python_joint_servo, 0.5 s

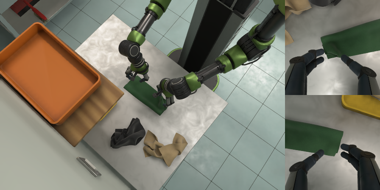R joints -8 -10 92 34 -81 70, 407 -125 897, 21 -6 -98, 32 -94 12, 42, tips 0 -30 146, 12 29 147, -12 28 147. L joints -21 -9 91 34 -74 81, 400 56 897, 21 6 -98, -32 -94 -12, 42, tips 0 30 145, 12 -29 146, -12 -29 147. Torso joints 842. Base. Camera 729 210 2141, -21 -19 -96, -66 75 0
right.servo_j([-0.139, -0.179, 1.611, 0.602, -1.419, 1.219])
right.gripper.move(0.042)
right.move_thumb(0.000, -0.030, 0.146)
right.move_index(0.012, 0.029, 0.147)
right.move_middle(-0.012, 0.028, 0.147)
left.servo_j([-0.360, -0.152, 1.586, 0.594, -1.300, 1.407])
left.gripper.move(0.042)
left.move_thumb(0.000, 0.030, 0.145)
left.move_index(0.012, -0.029, 0.146)
left.move_middle(-0.012, -0.029, 0.147)
torso.move(0.842)
base.move(0.000, 0.000, 0.000)

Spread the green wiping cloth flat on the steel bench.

right.servo_j([-0.085, -0.146, 1.570, 0.706, -1.332, 1.459])
right.move_middle(-0.012, 0.029, 0.147)
left.servo_j([-0.299, -0.132, 1.556, 0.688, -1.194, 1.628])
left.gripper.move(0.043)
left.move_thumb(0.000, 0.031, 0.145)
left.move_middle(-0.012, -0.029, 0.146)
